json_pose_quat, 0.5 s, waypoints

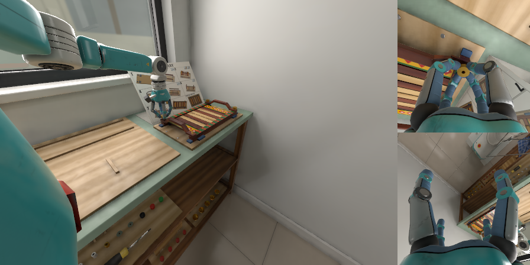R 445 -61 394, 0 0 -100, 0 100 0, 126, tips 0 -73 123, 72 0 123, 0 72 123, -72 0 123. L 465 577 64, -1 1 -100, -93 38 1, 17, tips 0 16 122, 17 0 122, 0 -14 123, -13 0 122. Base. Head 42 32. Camera 143 60 331, 63 57 -53, 67 -74 0
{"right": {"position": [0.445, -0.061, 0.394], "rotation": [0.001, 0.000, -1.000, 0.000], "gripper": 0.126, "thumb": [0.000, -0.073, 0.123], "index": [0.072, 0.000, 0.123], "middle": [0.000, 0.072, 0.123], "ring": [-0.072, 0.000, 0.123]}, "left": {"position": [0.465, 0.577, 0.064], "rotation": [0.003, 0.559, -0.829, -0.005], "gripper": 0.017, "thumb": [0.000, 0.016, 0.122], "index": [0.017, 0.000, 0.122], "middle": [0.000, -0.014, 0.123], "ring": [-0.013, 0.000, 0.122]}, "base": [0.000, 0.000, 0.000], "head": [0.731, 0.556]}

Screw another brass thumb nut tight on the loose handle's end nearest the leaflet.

{"right": {"position": [0.444, -0.061, 0.394], "rotation": [0.000, 0.000, -1.000, 0.000]}, "left": {"position": [0.463, 0.575, 0.064], "rotation": [0.005, 0.136, -0.991, -0.002], "gripper": 0.002, "thumb": [0.001, 0.000, 0.112], "index": [-0.007, 0.005, 0.107], "middle": [0.004, 0.001, 0.115], "ring": [0.003, 0.006, 0.113]}}
